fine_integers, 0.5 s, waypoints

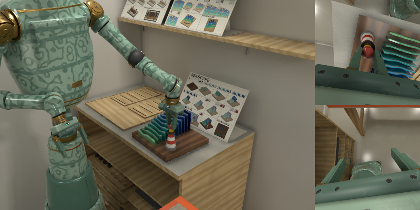R 249 -142 1034, 49 -1 -87, -1 -100 0, 110. L 496 235 1042, 0 0 -100, -96 29 0, 28. Base. Camera 1094 -833 1707, -49 77 -41, 84 54 1
24869,-14227,103395,30316,-111,7991,11000,49560,23473,104192,18757,-25173,-3,2771,0,0,0

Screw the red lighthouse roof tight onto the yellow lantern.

24909,-14210,103406,30306,-107,7985,11000,49621,23610,104144,2718,-31288,107,24,-13,14,-5
